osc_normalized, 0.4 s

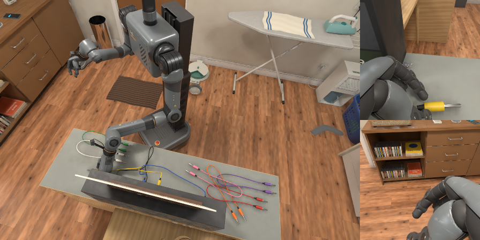R 484 -254 169, 46 30 -83, 32 -93 -16, 11, tips 17 27 124, 25 65 125, 6 44 75, -13 40 67. L 605 338 23, 46 -31 -83, -37 -92 14, 5, tips 17 -32 123, 25 -62 124, 6 -44 74, -13 -41 66. Base. Camera 456 823 1076, -32 -41 -85, -83 56 5

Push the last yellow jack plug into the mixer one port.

[0.000, 0.000, 0.000, 0.000, 0.000, 0.000, 0.77, 0.000, 0.000, 0.000, 0.000, 0.000, 0.000, 0.000, 0.000, 0.000, 0.000, 0.000, 0.000, 0.039, -0.026, -0.087, 0.000, 0.000, 0.000, 0.89, -0.003, 0.011, 0.011, -0.002, -0.006, 0.009, 0.000, 0.003, 0.005, 0.000, 0.003, 0.008, 0.000, 0.000, 0.000]
